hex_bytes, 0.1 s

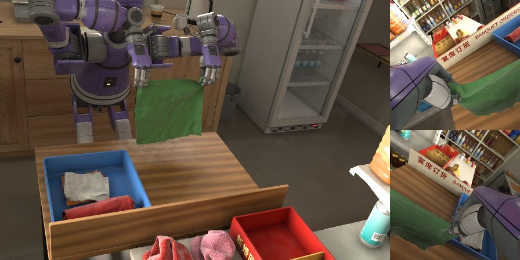R -86 629 1300, 5 100 1, 38 -1 -92, 0, tips 14 41 126, 21 49 125, 3 48 126, -13 47 122. L 134 630 1390, -5 100 -2, -38 0 92, 0, tips 16 -44 123, 21 -56 125, 5 -52 124, -12 -50 122. Base. Camera 927, 8 52 85, 99 -16 0

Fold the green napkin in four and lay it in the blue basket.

800800800800800800FFF800800800800800800800800800800800800800800800800800800FFF800800800800800800800800800800800800800800800
